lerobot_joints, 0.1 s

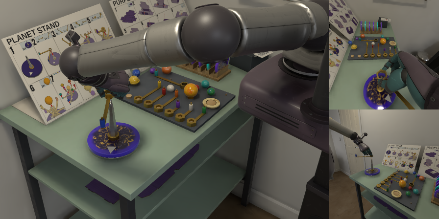R joints -85 79 -62 77 22 72 149, 482 291 186, 48 -13 -87, -25 -97 0, 13, tips 14 27 124, 15 65 125, 6 45 62, -10 43 56, -22 42 51. Torso joints 863. Base. Camera -308 833 764, 60 -57 -56, -69 -72 0
{"j1.pos": -85.4, "j2.pos": 78.6, "j3.pos": -62.3, "j4.pos": 76.8, "j5.pos": 21.6, "j6.pos": 71.6, "j7.pos": 148.9, "grip.pos": 13, "thumb_x.pos": 13.7, "thumb_y.pos": 27.0, "thumb_z.pos": 123.9, "index_x.pos": 15.0, "index_y.pos": 65.2, "index_z.pos": 124.7, "middle_x.pos": 6.4, "middle_y.pos": 44.6, "middle_z.pos": 62.4, "ring_x.pos": -9.9, "ring_y.pos": 42.9, "ring_z.pos": 56.1, "little_x.pos": -21.8, "little_y.pos": 41.8, "little_z.pos": 50.5, "t1.pos": 863.2, "forward.pos": 0.0, "left.pos": 0.0, "turn_left.pos": 0.0}

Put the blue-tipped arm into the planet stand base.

{"j1.pos": -83.7, "j2.pos": 83.4, "j3.pos": -59.6, "j4.pos": 73.9, "j5.pos": 24.0, "j6.pos": 70.6, "j7.pos": 152.7, "grip.pos": 0, "thumb_x.pos": 18.5, "thumb_y.pos": 60.0, "thumb_z.pos": 110.9, "index_x.pos": 20.9, "index_y.pos": 35.0, "index_z.pos": 111.6, "middle_x.pos": 6.4, "middle_y.pos": 44.6, "middle_z.pos": 62.4, "ring_x.pos": -10.0, "ring_y.pos": 43.2, "ring_z.pos": 56.0, "little_x.pos": -21.5, "little_y.pos": 41.8, "little_z.pos": 50.5, "t1.pos": 863.1, "forward.pos": 0.0, "left.pos": -0.1, "turn_left.pos": 0.0}
